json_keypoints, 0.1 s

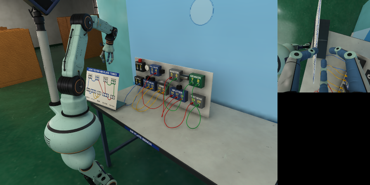R 422 297 367, -15 27 -95, 95 -23 -21, 35, tips 0 -26 147, 22 13 147, -22 13 147. Base. Camera -341 -1020 738, 58 70 -41, 75 -66 -7
{"arm": {"points": [440.6, 264.7, 481.4, 396.2, 302.8, 373.0, 448.6, 290.3, 361.2], "thumb": [0.0, -25.6, 146.9], "index": [21.9, 12.9, 147.0], "middle": [-22.2, 12.8, 146.7]}, "base": [0.0, 0.0, 0.000]}

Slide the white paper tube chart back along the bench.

{"arm": {"points": [439.7, 285.0, 477.3, 387.5, 309.2, 368.4, 441.0, 304.3, 355.7], "index": [22.1, 12.8, 146.9], "middle": [-22.3, 12.8, 146.7]}, "base": [0.0, -0.1, 0.000]}
